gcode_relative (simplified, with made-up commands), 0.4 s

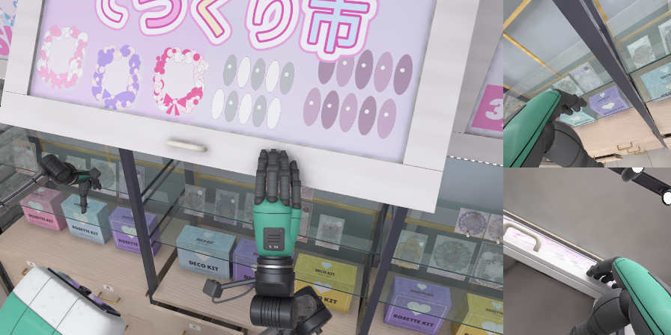R 176 -347 534, 99 1 15, -15 4 99, 94, tips 15 -6 125, 21 101 125, 4 104 124, -12 104 121, -29 95 106. L 574 223 117, 0 0 -100, -100 0 0, 96, tips 15 12 123, 21 -106 124, 4 -106 125, -13 -107 122, -28 -104 102. Camera -388 -349 965, 81 4 -59, 6 -100 1

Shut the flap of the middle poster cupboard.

T1 G91 G1 X66.1 Y-16.5 Z-40.5 A0.7 B2.8 C-0.9 S77.8
T1 M100 (middle) 0.3 -2.9 1.0
T1 M100 (ring) -0.1 -2.1 0.3
T1 M100 (little) 1.2 4.1 -1.1
T2 G91 G1 X0.2 Y-0.2 Z-1.1
